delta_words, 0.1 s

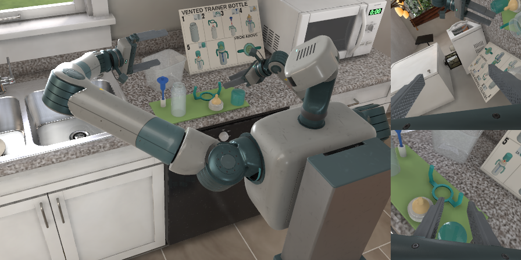R 175 909 1466, -63 63 45, 49 -12 86, 46. L -105 692 1333, 79 6 61, -22 96 19, 128. Base. Camera 1008, 2 62 78, 100 -3 0

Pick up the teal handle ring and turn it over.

R left 1 down 6 away 9 tipaway 1 cw 2 tipright 1 L right 0 B500500500
